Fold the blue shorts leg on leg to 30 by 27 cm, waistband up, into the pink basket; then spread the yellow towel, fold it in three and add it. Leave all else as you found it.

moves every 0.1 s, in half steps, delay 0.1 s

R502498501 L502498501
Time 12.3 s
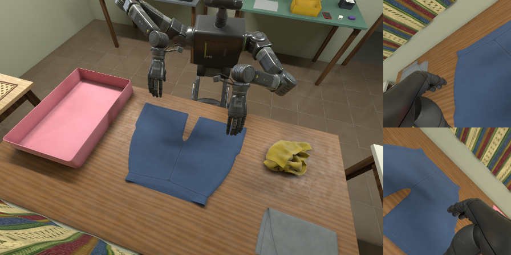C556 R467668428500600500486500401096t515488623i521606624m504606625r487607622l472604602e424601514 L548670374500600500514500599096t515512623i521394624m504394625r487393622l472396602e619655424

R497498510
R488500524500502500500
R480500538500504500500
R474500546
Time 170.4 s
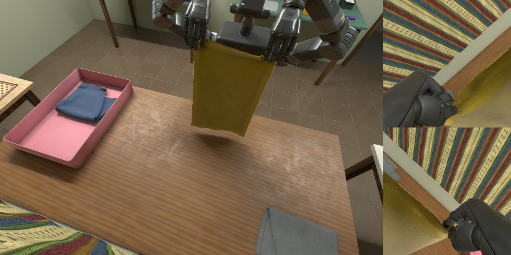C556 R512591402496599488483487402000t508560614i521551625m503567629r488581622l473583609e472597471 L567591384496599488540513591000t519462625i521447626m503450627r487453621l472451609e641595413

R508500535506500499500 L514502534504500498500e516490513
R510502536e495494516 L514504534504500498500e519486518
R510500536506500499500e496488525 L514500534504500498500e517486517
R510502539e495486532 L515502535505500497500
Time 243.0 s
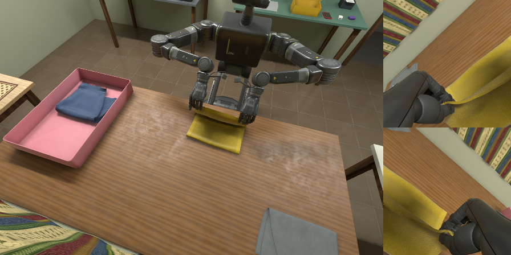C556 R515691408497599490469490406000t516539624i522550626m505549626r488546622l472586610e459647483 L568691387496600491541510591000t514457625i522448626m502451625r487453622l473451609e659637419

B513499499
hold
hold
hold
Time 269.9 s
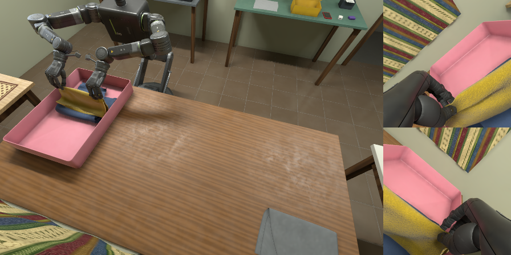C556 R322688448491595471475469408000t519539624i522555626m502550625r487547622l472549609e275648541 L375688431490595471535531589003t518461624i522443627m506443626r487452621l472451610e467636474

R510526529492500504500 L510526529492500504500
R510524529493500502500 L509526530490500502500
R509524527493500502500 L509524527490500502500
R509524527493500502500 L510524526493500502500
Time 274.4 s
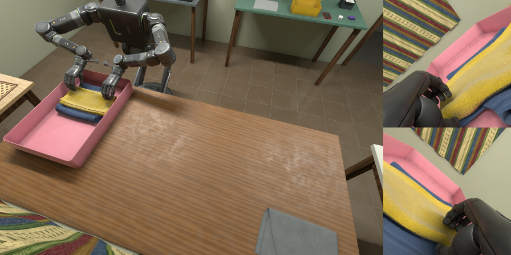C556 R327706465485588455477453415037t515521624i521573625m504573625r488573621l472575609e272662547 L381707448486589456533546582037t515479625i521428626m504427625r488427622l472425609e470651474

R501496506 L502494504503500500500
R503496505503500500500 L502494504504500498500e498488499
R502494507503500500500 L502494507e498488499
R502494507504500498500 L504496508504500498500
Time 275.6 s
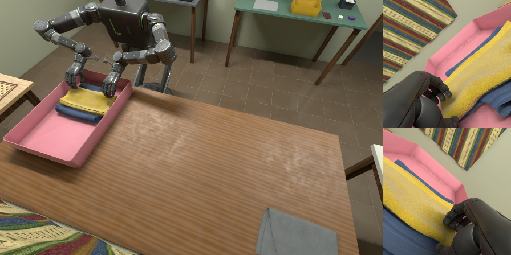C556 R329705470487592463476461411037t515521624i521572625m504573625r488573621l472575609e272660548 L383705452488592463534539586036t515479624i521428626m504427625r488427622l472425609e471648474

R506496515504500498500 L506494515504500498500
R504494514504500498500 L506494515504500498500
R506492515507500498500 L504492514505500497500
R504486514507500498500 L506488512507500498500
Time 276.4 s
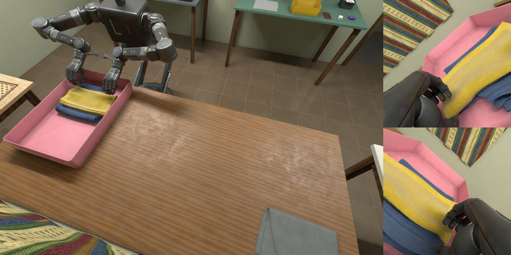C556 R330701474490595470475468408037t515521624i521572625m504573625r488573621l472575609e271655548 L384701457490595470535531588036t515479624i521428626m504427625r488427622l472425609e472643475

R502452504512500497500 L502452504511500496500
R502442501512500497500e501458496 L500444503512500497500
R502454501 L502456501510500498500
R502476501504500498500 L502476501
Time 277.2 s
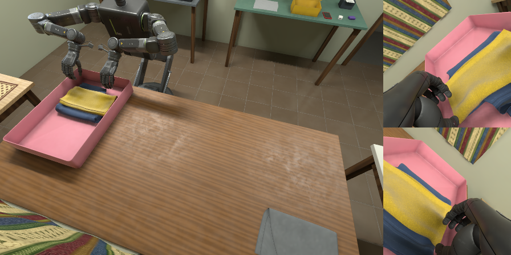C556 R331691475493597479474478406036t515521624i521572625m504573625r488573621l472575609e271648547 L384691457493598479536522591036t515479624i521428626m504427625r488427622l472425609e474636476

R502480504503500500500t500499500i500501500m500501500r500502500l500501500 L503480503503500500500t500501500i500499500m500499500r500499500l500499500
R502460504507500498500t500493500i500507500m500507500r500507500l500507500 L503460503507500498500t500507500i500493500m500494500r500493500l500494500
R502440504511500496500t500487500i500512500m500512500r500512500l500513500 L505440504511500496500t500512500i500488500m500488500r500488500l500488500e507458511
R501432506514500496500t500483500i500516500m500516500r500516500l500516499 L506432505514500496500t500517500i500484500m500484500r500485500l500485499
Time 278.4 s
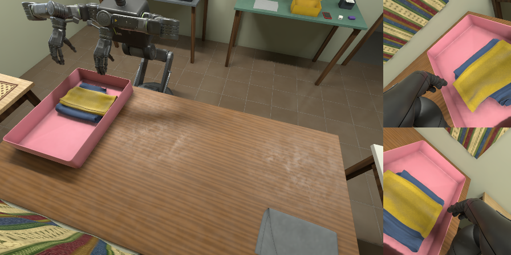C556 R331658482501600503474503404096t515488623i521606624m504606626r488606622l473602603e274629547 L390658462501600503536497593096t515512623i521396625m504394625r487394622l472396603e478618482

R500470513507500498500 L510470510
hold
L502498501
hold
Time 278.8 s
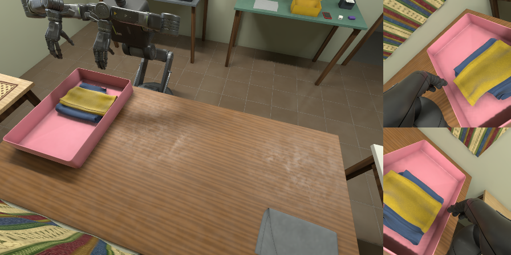C556 R331653484502600506474507404096t515488623i521606624m504606626r488607622l473602603e274628547 L391653464502600507536493593096t515512623i521396625m504394625r487393622l472396602e478616484

hold
hold
hold
R500498503
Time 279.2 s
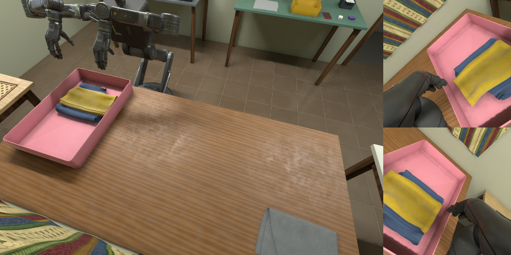C556 R331653484502600506474507404096t515488623i521606624m504606626r488607622l473602603e274628547 L391653464502600507536493593096t515512623i521396625m504394625r487393622l472396602e478616484

hold
hold
hold
hold
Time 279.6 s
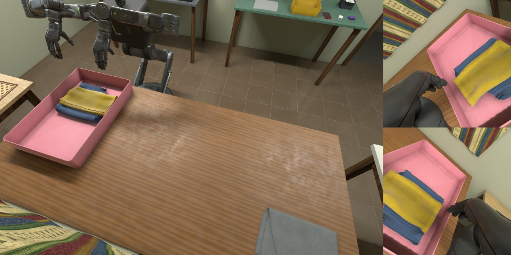C556 R331653484502600506474507404096t515488623i521606624m504606626r488607622l473603603e274628547 L391653464502600507536493593096t515512623i521396625m504394625r487393622l472396602e478616484

done
